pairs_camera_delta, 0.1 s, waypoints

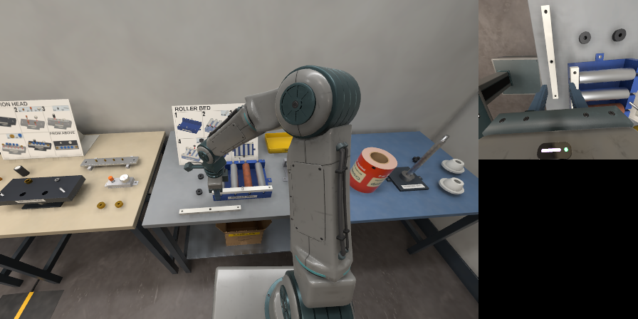R -85 125 728, 0 70 72, -8 -72 69, 42. Base. Camera 726, 0 -70 -71

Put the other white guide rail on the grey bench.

position x=+83 y=-30 z=+29 rotation rx=+0.1 ry=+0.2 rz=+0.3 | base forward=+0 left=+0 turn_left=+0.0
